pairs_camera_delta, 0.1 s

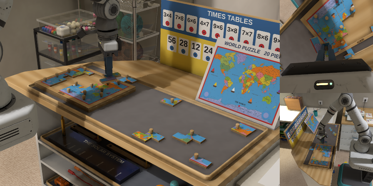R -108 -76 1428, 0 90 43, -28 -41 87, 10. Base. Camera 667, 0 -90 -44

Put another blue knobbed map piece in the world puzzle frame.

position x=-13 y=-9 z=+19 rotation rx=+0.4 ry=-13.5 rz=-6.6 grip=-4
